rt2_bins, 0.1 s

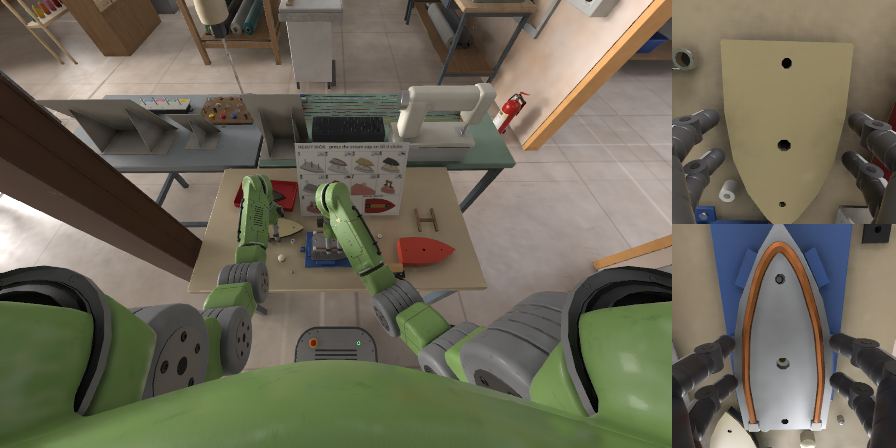R 454 7 97, 1 0 -100, -100 -2 -1, 74, tips 19 -46 147, 18 44 147, -18 47 147, -18 -49 147. L 543 245 24, 0 0 -100, 100 2 0, 103, tips 19 59 147, 18 -60 147, -18 -59 147, -18 59 147. Base. Head 0 60. Camera 100 1 826, 50 0 -87, 0 -100 0

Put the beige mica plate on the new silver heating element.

0 128 128 126 128 128 128 135 128 128 128 128 128 128 128 128 128 128 128 128 128 128 128 128 128 128 78 128 129 128 128 130 128 128 130 128 128 130 128 128 128 128 128 128
